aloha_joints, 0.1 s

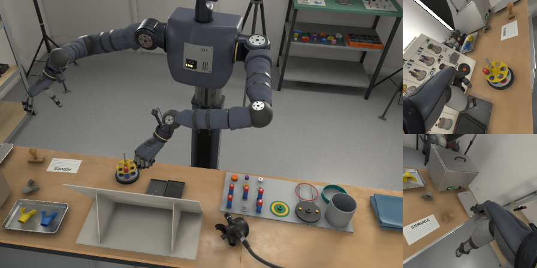R joints -7 71 22 114 44 -93 60, 440 -541 234, 0 0 -100, 65 -76 0, 96, tips 15 -12 123, 21 106 124, 4 106 125, -13 107 122, -28 104 102. L joints 78 15 -100 99 42 -53 59, 506 -94 109, 4 -3 -100, -75 66 -6, 15, tips 15 -26 124, 15 -69 125, 6 -44 74, -10 -41 65, -22 -39 59. Torso joints 829. Base. Camera 1375 335 1112, -73 -18 -66, -26 96 3
[1.369, 0.270, -1.745, 1.724, 0.738, -0.932, 1.028, 0.16, 0.015, -0.026, 0.124, 0.015, -0.069, 0.125, 0.006, -0.044, 0.074, -0.010, -0.041, 0.065, -0.022, -0.039, 0.059, -0.122, 1.235, 0.376, 1.997, 0.762, -1.627, 1.048, 1.00, 0.015, -0.012, 0.123, 0.021, 0.106, 0.124, 0.004, 0.106, 0.125, -0.013, 0.107, 0.122, -0.028, 0.104, 0.102, 0.829, 0.000, 0.000, 0.000]

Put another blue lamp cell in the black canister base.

[1.387, 0.419, -1.768, 1.834, 0.755, -0.887, 0.984, 0.17, 0.015, -0.026, 0.124, 0.015, -0.069, 0.125, 0.006, -0.044, 0.075, -0.010, -0.040, 0.066, -0.022, -0.039, 0.060, -0.124, 1.234, 0.377, 1.997, 0.761, -1.626, 1.047, 1.00, 0.015, -0.012, 0.123, 0.021, 0.106, 0.124, 0.004, 0.106, 0.125, -0.013, 0.107, 0.122, -0.028, 0.104, 0.102, 0.829, 0.000, 0.000, 0.001]
